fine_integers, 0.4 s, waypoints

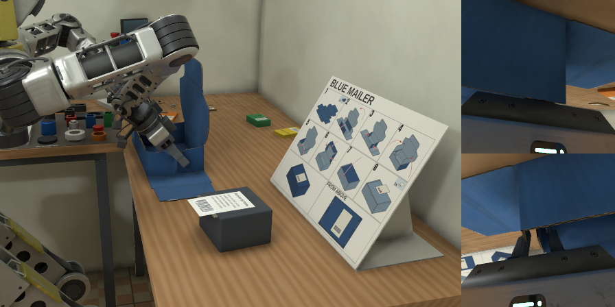R 433 -56 43, 62 -10 -78, 16 99 0, 32. L 478 163 25, 60 -10 -79, 17 99 0, 3. Base. Camera -50 -1215 527, 44 82 -35, 88 -47 2
43328,-5602,4270,2038,24585,-668,3207,47832,16312,2516,2052,24800,-746,259,0,0,0

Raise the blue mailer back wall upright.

43328,-5602,7270,2155,26706,-539,3190,47814,16160,2002,1971,24730,-669,0,-14,-8,-2
